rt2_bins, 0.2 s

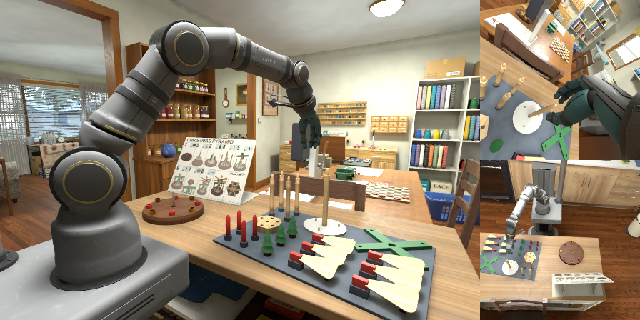R 589 -194 1118, -1 0 -100, 96 -28 -1, 28, tips 13 19 105, 20 59 105, 5 60 105. Base. Camera -141 -425 1190, 82 54 -16, 55 -83 0

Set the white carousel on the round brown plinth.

0 144 111 113 128 128 128 166 128 128 128 128 128 128 128 128 128 128 128 128
